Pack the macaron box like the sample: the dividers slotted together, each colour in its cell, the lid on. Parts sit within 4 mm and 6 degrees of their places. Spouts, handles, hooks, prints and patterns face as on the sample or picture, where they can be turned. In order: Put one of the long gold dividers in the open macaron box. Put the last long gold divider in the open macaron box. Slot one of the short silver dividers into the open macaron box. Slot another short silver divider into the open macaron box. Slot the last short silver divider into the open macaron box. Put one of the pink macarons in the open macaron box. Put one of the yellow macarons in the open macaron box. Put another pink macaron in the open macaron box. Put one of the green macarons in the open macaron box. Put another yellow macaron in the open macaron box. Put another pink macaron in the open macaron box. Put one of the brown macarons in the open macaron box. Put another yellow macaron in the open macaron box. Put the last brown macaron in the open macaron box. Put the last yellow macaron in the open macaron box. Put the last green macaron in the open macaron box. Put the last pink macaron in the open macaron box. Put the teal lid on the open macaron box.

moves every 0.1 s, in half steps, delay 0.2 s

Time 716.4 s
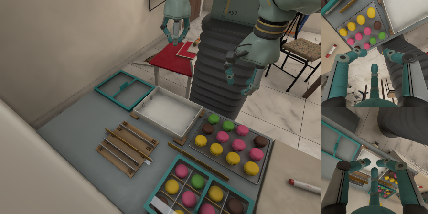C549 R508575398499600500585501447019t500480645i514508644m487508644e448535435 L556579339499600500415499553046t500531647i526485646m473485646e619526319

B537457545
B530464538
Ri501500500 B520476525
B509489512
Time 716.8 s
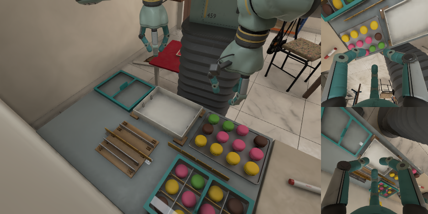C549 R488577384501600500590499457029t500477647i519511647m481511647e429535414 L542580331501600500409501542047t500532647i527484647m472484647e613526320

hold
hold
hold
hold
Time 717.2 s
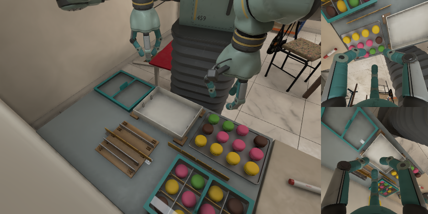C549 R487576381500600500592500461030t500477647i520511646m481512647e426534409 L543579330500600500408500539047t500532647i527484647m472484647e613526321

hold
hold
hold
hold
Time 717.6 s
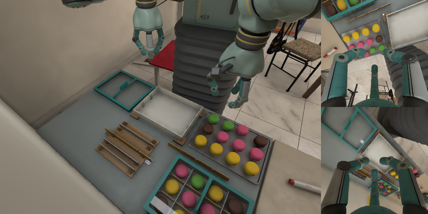C549 R487576381500600500592500460030t500477647i520511646m481512647e426535410 L543579330500600500408500539047t500532647i527484647m472484647e612526321

hold
hold
hold
hold
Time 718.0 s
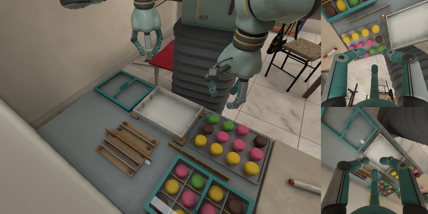C549 R486576381500600500592500460030t500477647i520511646m481512647e426535410 L543580330500600500408500539047t500532647i527484647m472484647e612526320

R498504494500496500500t500506500i496498500m504497500 L508508499500498500500
R494510485500488500500 L519518495500494500500
R489522470500478500500t500505500i496498500m504497500 L540540487500490500500
R485532454500468500500t500503498i496498498m504498498 L558558478500484500500
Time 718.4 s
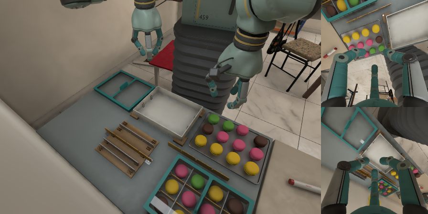C549 R486576380500600500592500461025t500480647i518511647m482511647e426535410 L543580330500600500408500539047t500532647i527484647m472484647e613527320

R480542441500460500500t500509496i489494495m511494495 L575578472500480500500
R478546436498454501500t500503499i498498499m503498499 L584588467500476500500
R475548433498454501500t500505498i494496497m506496497 L586590466500476500500
R476548434498454501500t500495503i504502503m495503503 L580584468498478501500
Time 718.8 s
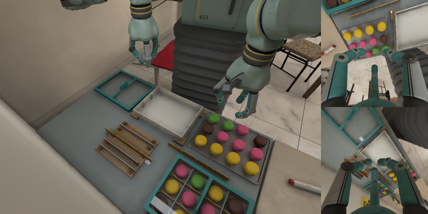C549 R483582372501600501598500479009t500488644i511506644m490506644e426537410 L553590326500600500405500530047t500532647i527484647m472484647e624535321

R476546434498454501500t500495502 L566568476498482501500
R476546434498452501500 L548550484498486501500
R474546435498452501500 L529528491
R473548433498454501500 L516516496500494500500
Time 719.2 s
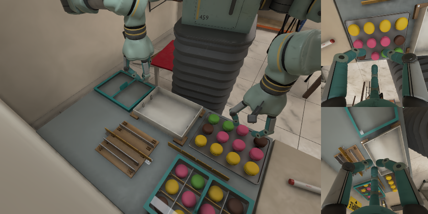C549 R480590362500600501600500503013t500485646i512507646m488507646e427539408 L564603321500600500402500519047t500532647i527484647m472484647e635541324

R473550433498454501500 L506504498500498500500
R473548433498454501500
R474548435498452501500 L501498502
R476546434498452501500
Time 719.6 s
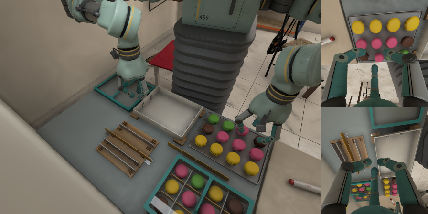C549 R475599349500600501594500534017t500483646i514508646m486508647e430541402 L568608319500600500401500514047t500532647i527484647m472484647e638544325

R476548434498454501500
R476548434498454501500
R474548435498454501500
R474546437498454501500
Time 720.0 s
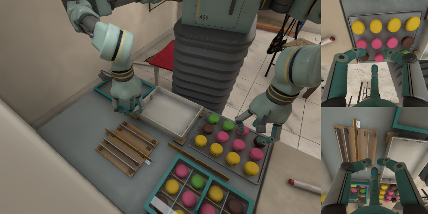C549 R471607338500600500583500555017t500483646i514508646m486508647e434543398 L568608319500600500401500514047t500532647i527484647m472484647e638544325

R477544444500458500500
R483542455500462500500
R489540470498476501500
R494536483498488501500
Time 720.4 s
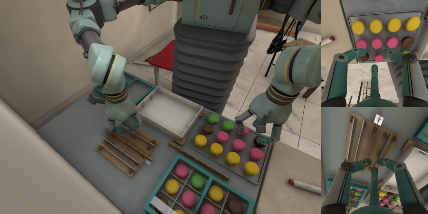C549 R467615327500600500566500575017t500483646i514508646m486508647e439546392 L568608319500600500401500514047t500532647i527484647m472484647e638544325

R495526493
R498516501
R499506503
hold
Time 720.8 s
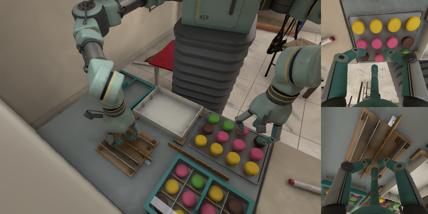C549 R465622322500600500557500582017t500483646i514508646m486508647e443550389 L568608319500600500401500515047t500532647i527484647m472484647e638544325

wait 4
R500496504 L499496503
hold
hold
hold
R500508506 L500498504
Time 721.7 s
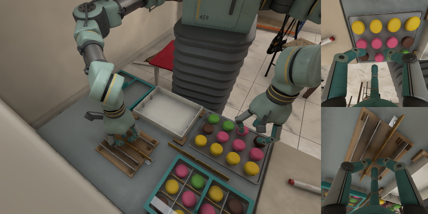C549 R465623323500600500557500582017t500483646i514508646m486508647e443551389 L568608319500600500401500514047t500532647i527484647m472484647e638544325

R500518511500498500500
R500530511
R499532509 L499498503
R500528504
R501518502
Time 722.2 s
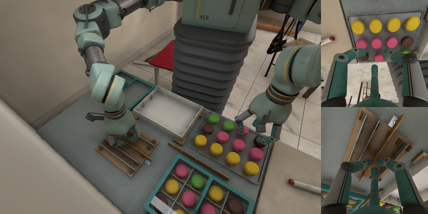C549 R465626323500600500557500582017t500483646i514508646m486508647e442552389 L568608319500600500401500514047t500532647i527484647m472484647e638544325

hold
Rt500504500i496498500m504498500
Rt500505500m504497500
R498496501t500505500i496498500m505497500
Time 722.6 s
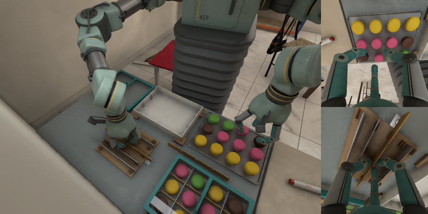C549 R465630324500600500557500582017t500483646i514508646m486508647e443555389 L568608319500600500401500514047t500532647i527484647m472484647e638544325

Rt500505500i495497500m505497500
R498496501500502500500t500505500m505497500
Rt500501500i495497500m505497500
R501496504t500501499i498499499m502499499
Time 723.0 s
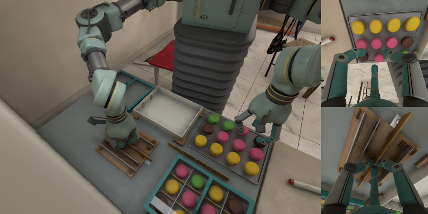C549 R465630323500600500557500582005t500489647i509505647m491505647e443555389 L568608319500600500401500515047t500532647i527484647m472484647e638544325

R501484504t500506496i493495495m507495495
R501468504t500512494i488492491m512492491
R502438506t500515493i485490489m516490489
R509418512500498500500t500514493m515491490
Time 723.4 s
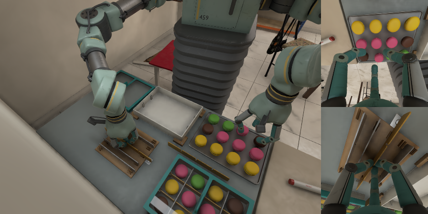C549 R465629323500600500557500582002t500489647i507504647m493504647e443554389 L568608319500600500401500515047t500532647i527484647m472484647e638544325

R529422532497496499500
R553444555500492500500m514490490
R577474580500490500500
R591488594500490500500
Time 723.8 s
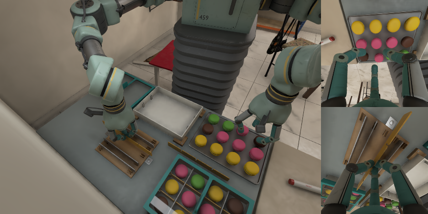C549 R466618325500600500557500582000t500491646i506504646m494504646e441547390 L568608319500600500401500515047t500532647i527484647m472484647e638544325

R600496602502488499500
R603498605502488499500
R602498603502488499500
R602498603499488498500
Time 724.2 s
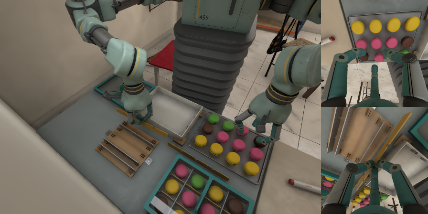C549 R480615339500600499552501586000t500491646i506504646m494504646e437546394 L568608319500600500401500514047t500532647i527484647m472484647e638544325

R599498600499490498500
R593498594500490500500
R573504575502492499500
R553508555502494499500i487490491m513489490
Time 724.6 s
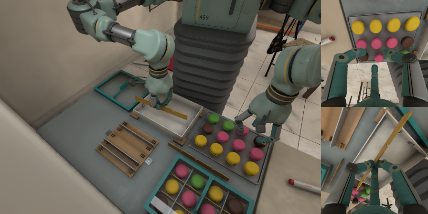C549 R497615356500600499545501589000t500491646i506504646m494504646e438548393 L568608319500600500401500514047t500532647i527484647m472484647e638544325

R528518530
R513522517
R503522507i485491490m515491489
R500514504
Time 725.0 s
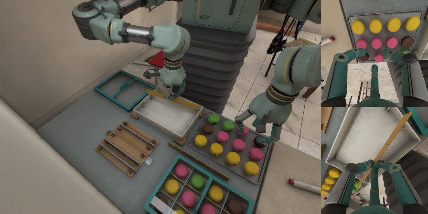C549 R508617367500600500542500591000t500491646i506504646m494504646e442552390 L568608319500600500401500514047t500532647i527484647m472484647e638544325

hold
hold
hold
hold
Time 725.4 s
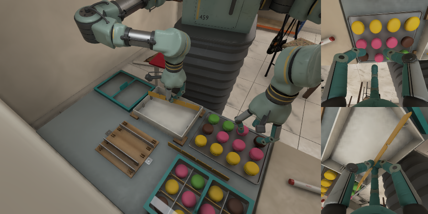C549 R508620367500600500542500591000t500491646i506504646m494504646e442554390 L568608319500600500401500515047t500532647i527484647m472484647e638544325

hold
R497504503498500501500
R495510504496500501500
R496514506
R498514505
R501510502500508500500
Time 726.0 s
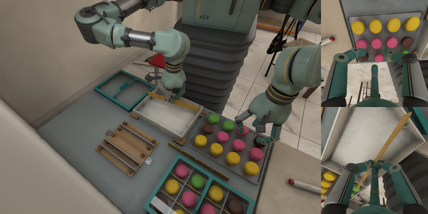C549 R507621367500600498542502591000t500491646i506504646m494504646e442554390 L568608319500600500401500514047t500532647i527484647m472484647e638544325

R501504502500518500500
R500500500500526500500
R501500502500526500500
R499500503500520500500
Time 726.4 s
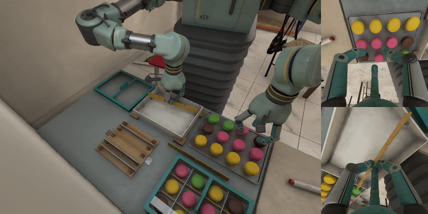C549 R507623367499600499547502588000t500491646i506504646m494504646e442556391 L568608319500600500401500514047t500532647i527484647m472484647e638544325

R500500504
R499500503
R501502502
R501508502
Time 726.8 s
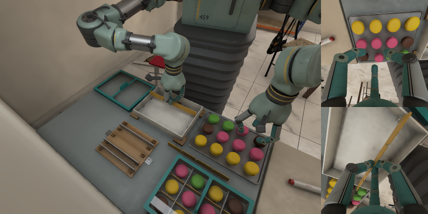C549 R507623367499600499556501583000t500491646i506504646m494504646e442557391 L568608319500600500401500514047t500532647i527484647m472484647e638544325

R501512502
R500518504
R500522504
R500526504t500512493
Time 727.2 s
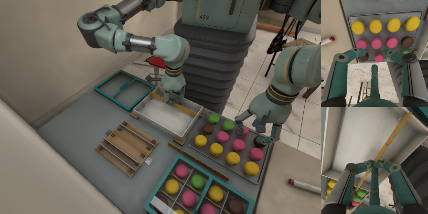C549 R508625367499600499556502583000t500491646i506504646m494504646e442559391 L568608319500600500401500514047t500532647i527484647m472484647e638544325

R499526503
R501520502
R501514502
R501508502
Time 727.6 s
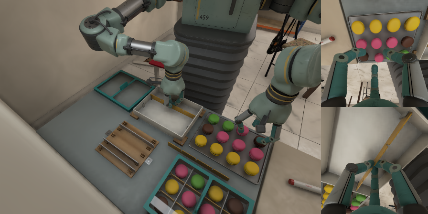C549 R507629367499600499556501583000t500491646i506504646m494504646e442561392 L568608319500600500401500514047t500532647i527484647m472484647e638544325

hold
hold
Rt500509495i489493492m511493492
Rt500503499i496497498m504497498
Rt500499500i501500500m499500500
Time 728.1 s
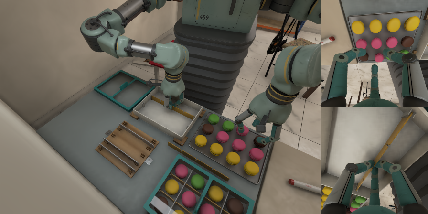C549 R508631367499600499556502583000t500491646i506505646m494505646e443563392 L568608319500600500401500514047t500532647i527484647m472484647e638544325

Rt500498500i502501500m498501500
Rt500497500i503501500m497501500
Rt500497500i503502500m497501500
Rt500497500i503501500m497501500
Rt500499500i503501500m497501500
R500496504t500499500
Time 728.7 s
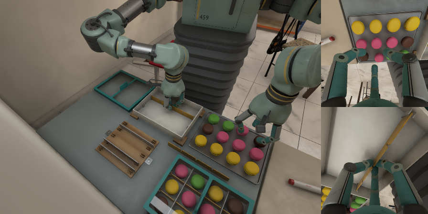C549 R508631367499600499556502583006t500488646i509506646m491506646e443563392 L568608319500600500401500514047t500532647i527484647m472484647e638544325

R500486504m498501500
R499472503i501500500
R499448498
R501430491
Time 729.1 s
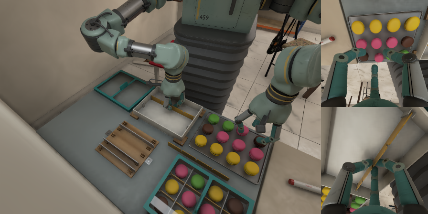C549 R508631368499600499556502583011t500486646i511507646m489507646e443563392 L568608319500600500401500515047t500532647i527484647m472484647e638544325

R504432464
R506450436t500498500i502501500m498501500
R509472405
R509486386t500498500
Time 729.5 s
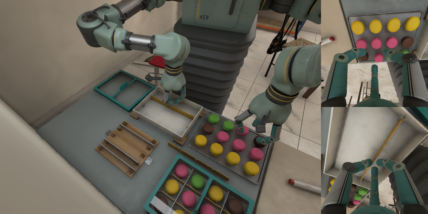C549 R508620364499600498556502583012t500486646i512507646m488507646e443555389 L568608319500600500401500514047t500532647i527484647m472484647e638544325

R510494377
R510498372500500500500
R511498374
R510498377499500498500
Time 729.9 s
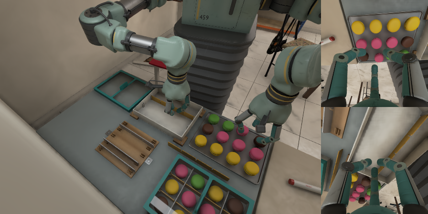C549 R509618348499600499556501583016t500484646i514508646m486508646e449552383 L568608319500600500401500514047t500532647i527484647m472484647e638544325

R507502388499500498500
R506510406
R503520439
R501528470
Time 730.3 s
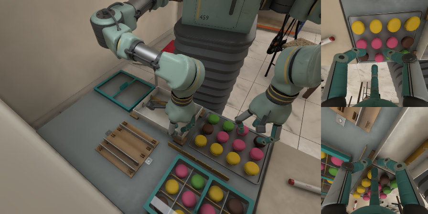C549 R511618326500600500556500583016t500484646i514508646m486508646e461551375 L568608319500600500401500515047t500532647i527484647m472484647e638544325

R499524492
R498516501
hold
hold
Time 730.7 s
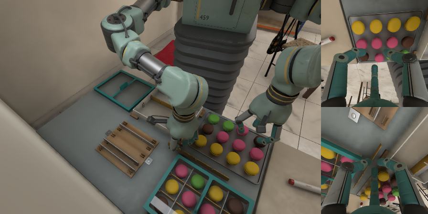C549 R512623318500600500556500583016t500484646i514508646m486508646e467553372 L568608319500600500401500514047t500532647i527484647m472484647e638544325

hold
R500506504
R500514504
R498524507
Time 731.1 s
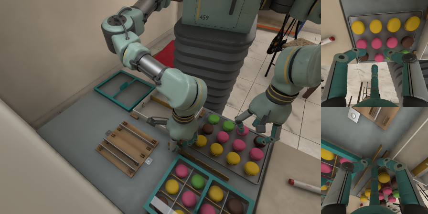C549 R512624318500600500556500583016t500484646i514508646m486508646e467554372 L568608319500600500401500515047t500532647i527484647m472484647e638544325

R498528505
R498528505
R499524503
R500516504
